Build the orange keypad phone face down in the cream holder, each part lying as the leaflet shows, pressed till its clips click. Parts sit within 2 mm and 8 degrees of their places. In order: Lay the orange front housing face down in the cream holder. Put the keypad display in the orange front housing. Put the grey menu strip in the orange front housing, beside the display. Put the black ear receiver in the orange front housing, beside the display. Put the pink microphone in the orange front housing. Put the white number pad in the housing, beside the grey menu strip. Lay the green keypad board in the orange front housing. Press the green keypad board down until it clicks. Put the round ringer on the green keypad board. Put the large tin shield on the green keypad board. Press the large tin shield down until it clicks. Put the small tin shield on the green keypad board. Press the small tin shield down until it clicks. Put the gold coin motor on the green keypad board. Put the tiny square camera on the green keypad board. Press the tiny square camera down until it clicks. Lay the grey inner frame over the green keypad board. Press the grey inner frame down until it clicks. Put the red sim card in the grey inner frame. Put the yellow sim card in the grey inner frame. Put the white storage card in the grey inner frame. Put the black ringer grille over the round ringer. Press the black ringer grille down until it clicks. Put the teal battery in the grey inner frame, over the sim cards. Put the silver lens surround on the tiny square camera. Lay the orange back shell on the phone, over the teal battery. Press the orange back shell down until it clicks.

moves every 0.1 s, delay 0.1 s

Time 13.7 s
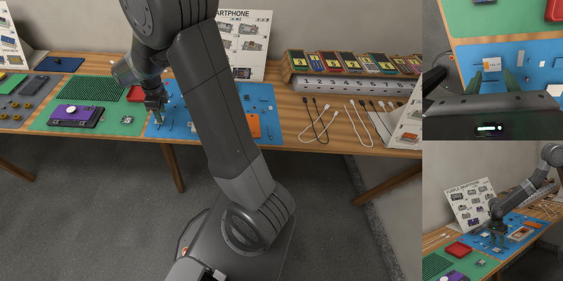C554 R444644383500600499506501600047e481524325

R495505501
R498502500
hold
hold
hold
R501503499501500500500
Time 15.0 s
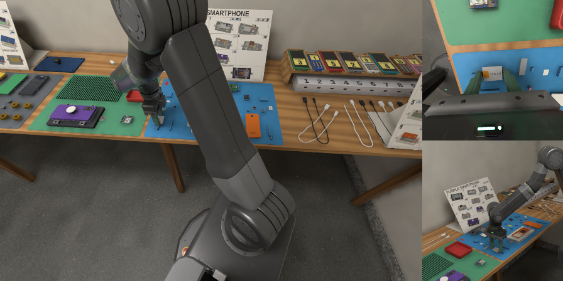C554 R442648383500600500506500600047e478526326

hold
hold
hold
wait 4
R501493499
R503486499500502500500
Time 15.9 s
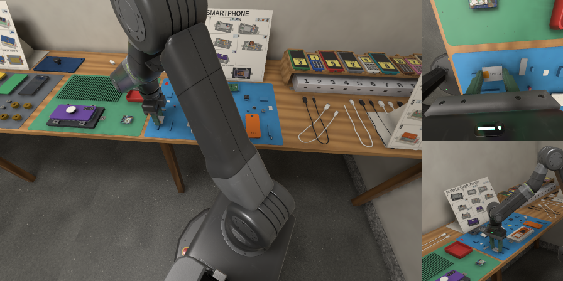C554 R442648383500600500506500600042e479526326

R514485498500510500500
R527489497500520500500
R541492496500529500500
R550493495500536500500
R554495494500539500500
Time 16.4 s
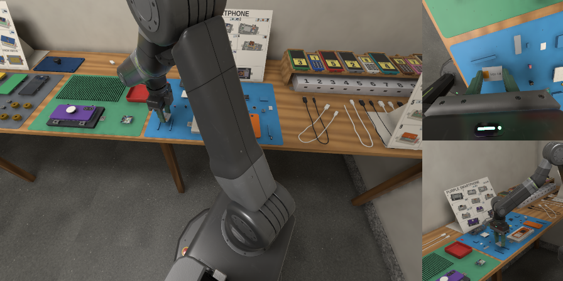C554 R455642382500600500539500592042e489519322

R555497494500539500500
R555499494500539500500
R555500494500539500500
R555502494500539500500
R553503494500538499500
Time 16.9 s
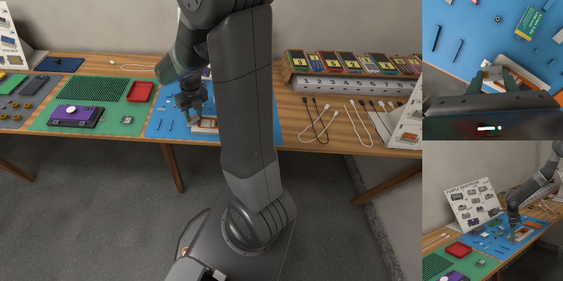C554 R484642379499600500590501543042e503514319

R545505494500532499500
R535505496500525500500
R525505497500518500500
R516505498500512499500
R509503498500506499500
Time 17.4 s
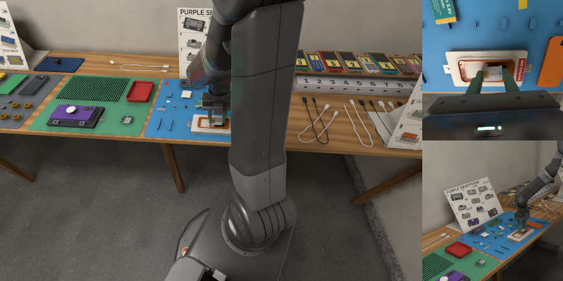C554 R503644377499600500600501495042e509513319

R504501499
hold
hold
R501500500
R501501500500499500500
R500502500
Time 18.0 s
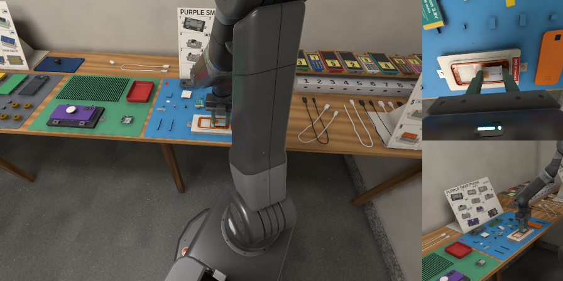C554 R505645377500600500600500492042e509513320

R500502500
hold
R501500499
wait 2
R500500500500500500505
hold
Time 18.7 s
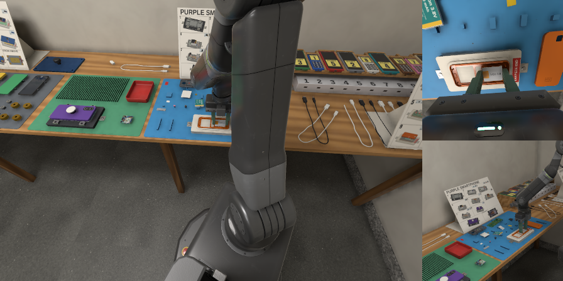C554 R505646377500600500600500492042e509514321

hold
R501499499
hold
hold
hold
R500494499
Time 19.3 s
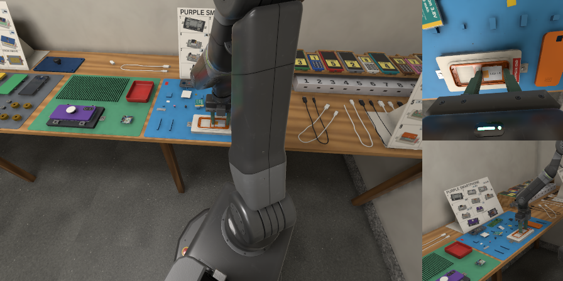C554 R505646377500600500600500492047e509514321

R499488500
R490486503
R478487507500501500497
R465489512
R457491515
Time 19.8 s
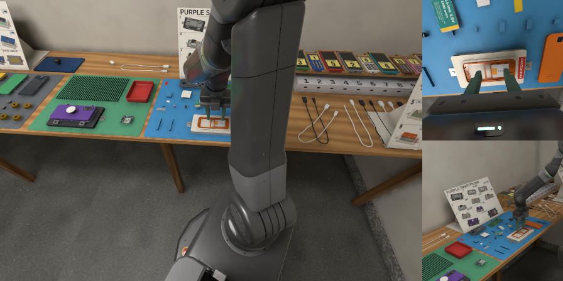C554 R496640380500600500600500491044e507513318

R454494517500501501500
R453496517
R453498517500501501500
R452500517500501500500
R452503517500501500500
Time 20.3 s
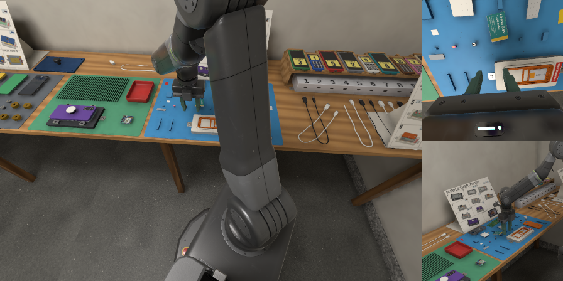C554 R471638390501600500599499490044e495518324

R453505516500501501500
R454508516
R456511516501501501500
R463513513
R472513510500501500500
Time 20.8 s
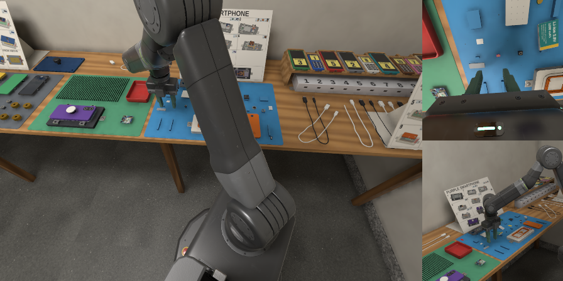C554 R447643398500600500599500488044e481528333

R483512506
R490510504
R495505501
R498502500
hold
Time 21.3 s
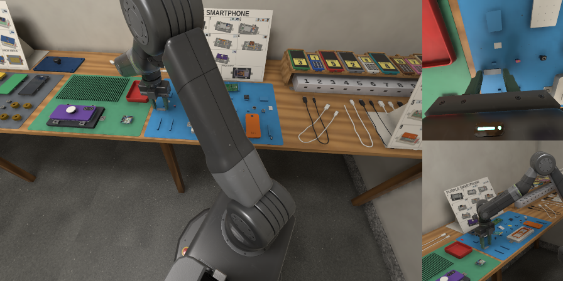C554 R441648400501600500599499487044e477532336

hold
hold
R501503499
R501506499
R501505499
hold
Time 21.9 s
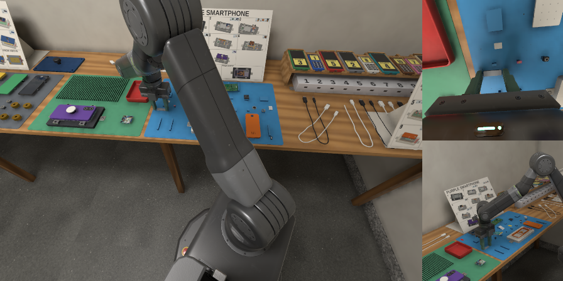C554 R441650400500600500599500487044e476533336

hold
R501499500500500501495
hold
hold
hold
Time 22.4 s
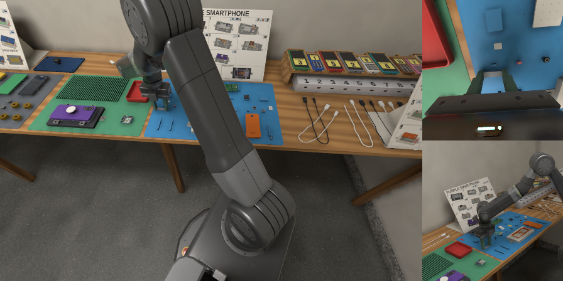C554 R442650400500600500599500487040e476533336

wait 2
R500492499
R502485498500502500500
R511482495500509500500
R523484491500519500500
R536486486500528500500
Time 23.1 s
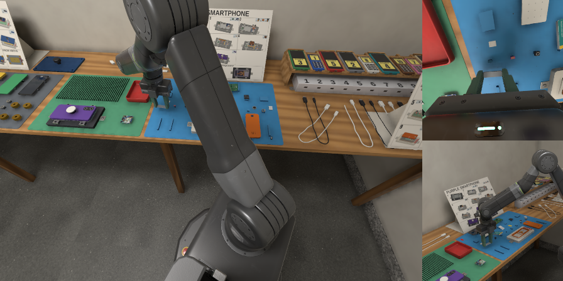C554 R446643398500600500596500474040e481528333

R545488482500534500500
R549491479500537500500
R550494479500538500500
R550498480500537500500
R550500480499537499500
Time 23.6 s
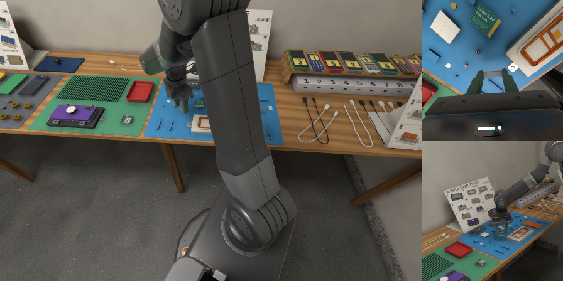C554 R471640388499600501559501419040e496518324

R550502479499538499500
R548504480500537500500
R541506483500531500500
R532508487500524499500
R522508491500517499500
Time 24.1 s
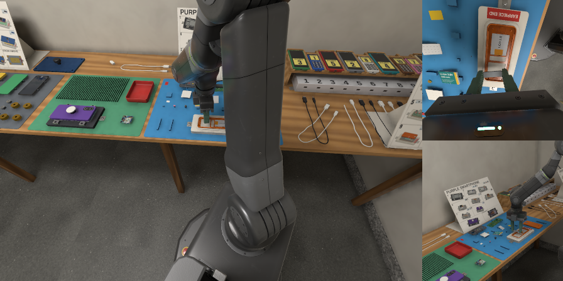C554 R494642379500600500502500400040e505514319

R514506494500511500500
R508504496500506500500
hold
hold
hold
R500500500
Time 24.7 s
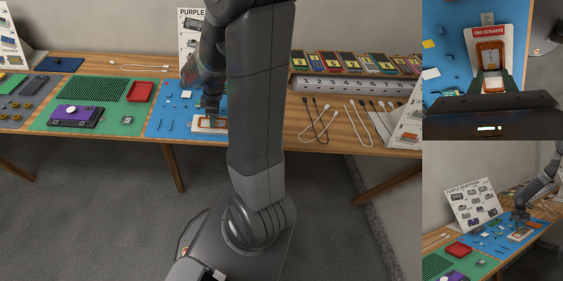C554 R497645377500600500492500400040e506514320

hold
R500501500
R501502499
hold
hold
hold
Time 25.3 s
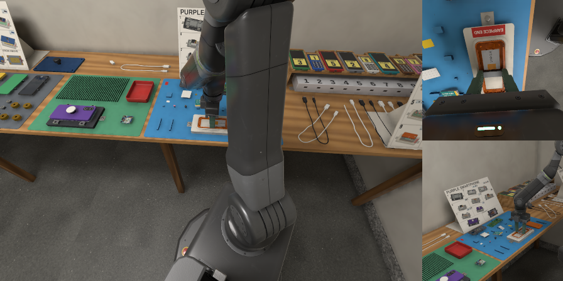C554 R497645377500600500492500400040e506514320

R500500500500499500500
hold
hold
R500499499
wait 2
R501500499
R502500499500501500500
hold
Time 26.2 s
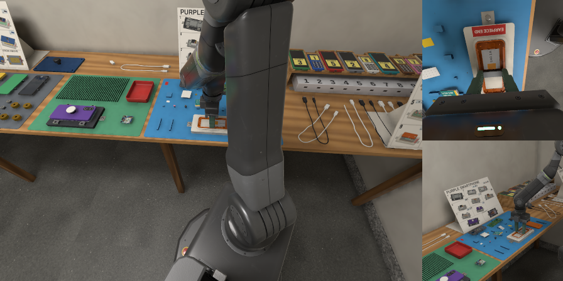C554 R497645377500600500492500400040e506514320

hold
hold
R501499500500500500505
hold
hold
R500500499
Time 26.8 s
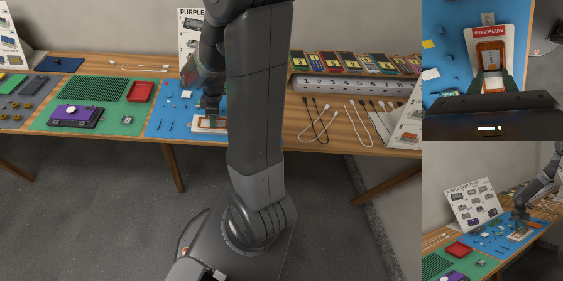C554 R498645377500600500492500400045e506514320

hold
hold
hold
R501494499
R503488499500499500500
R512485496501492500500
